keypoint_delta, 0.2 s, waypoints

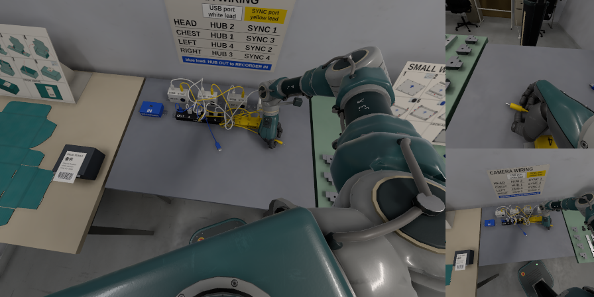R 230 734 369, 48 87 -6, -45 19 -87, 8, tips 17 31 106, 18 63 108, 6 43 74, -10 40 66, -21 39 60. Base. Head -18 65. Camera 742, 0 91 41, 100 0 0

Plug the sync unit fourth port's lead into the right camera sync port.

R499507500503500504499501496t500500500i500499499m500500500r500500500l500500500 B500500500
